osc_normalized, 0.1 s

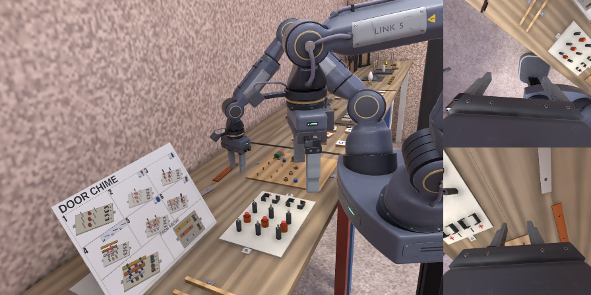R 481 -298 86, 0 0 -100, 67 -74 0, 42. L 350 303 359, 0 0 -100, 0 -100 0, 110. Base. Camera 464 883 651, 5 -92 -38, -100 -2 -9

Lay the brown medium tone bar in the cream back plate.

[0.052, -0.152, 0.004, -0.003, 0.001, 0.087, 0.23, 0.000, 0.000, 0.000, 0.000, 0.000, 0.000, -1.00, 0.000, 0.000, 0.000]
